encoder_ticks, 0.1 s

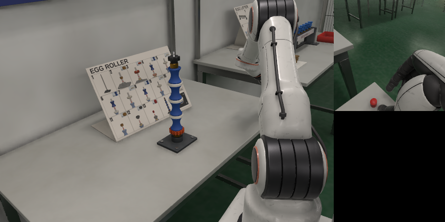R joints 62 44 81 -73 58 130, 281 -738 53, 17 -44 -88, -94 -35 -1, 18, tips 21 39 177, 22 95 178, 9 62 105, -14 57 94, -30 55 84. Torso joints 405. Base. Camera -34 513 617, 52 -73 -44, -82 -57 -5
2755,2551,2972,1214,2703,3526,18,21,39,177,22,95,178,9,62,105,-14,57,94,-30,55,84,405,0,0,2048

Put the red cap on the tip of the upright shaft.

2756,2567,2958,1204,2701,3535,18,21,39,177,21,94,178,9,62,105,-14,57,94,-30,55,84,405,0,0,2048
